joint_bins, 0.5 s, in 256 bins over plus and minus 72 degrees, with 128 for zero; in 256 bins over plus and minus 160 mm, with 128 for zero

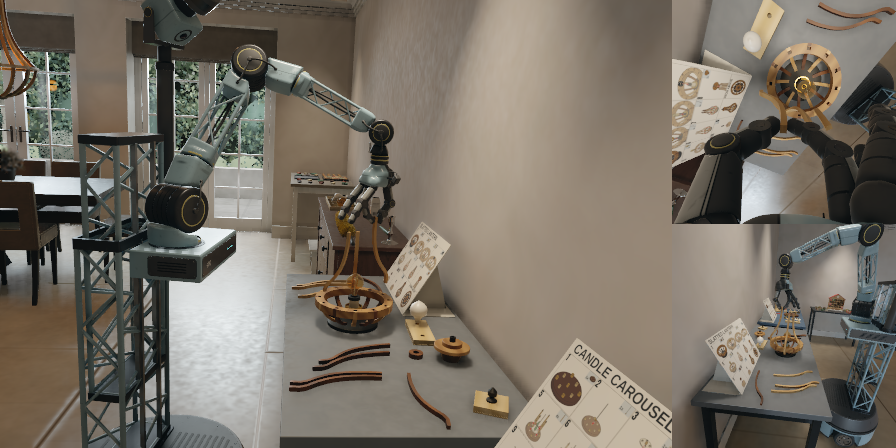R joints -65 30 -56 102 28 63 142, 637 247 361, 0 1 -100, -80 -59 -1, 6, tips 0 -16 175, 30 113 166, 0 13 178, -30 113 166. Torso joints 492. Base. Camera 655 -1475 674, -8 98 -20, 99 10 5

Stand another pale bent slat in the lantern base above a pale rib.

129 128 128 131 129 126 128 0 128 128 128 128 128 128 128 128 128 128 128 128 128 128 128 128
